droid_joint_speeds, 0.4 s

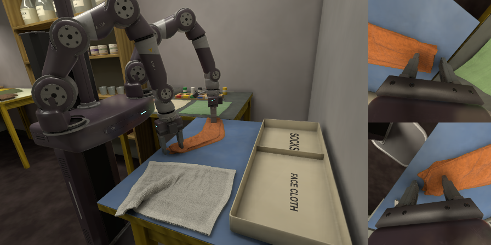R joints -49 28 27 112 1 10 86, 275 60 814, 3 4 -100, 62 78 5, 60. L joints 40 28 31 102 9 21 -31, 332 404 814, 2 -6 -100, -31 95 -6, 51. Torso joints 668. Base. Camera 657 -560 1188, -43 83 -35, 90 43 -9

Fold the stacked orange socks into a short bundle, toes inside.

[-0.01, 0.02, 0.00, -0.03, -0.07, -0.05, 0.08, 0.58, 0.00, 0.00, 0.02, -0.02, 0.14, 0.02, -0.12, 0.64, -0.001, 0.000, 0.000, 0.000]
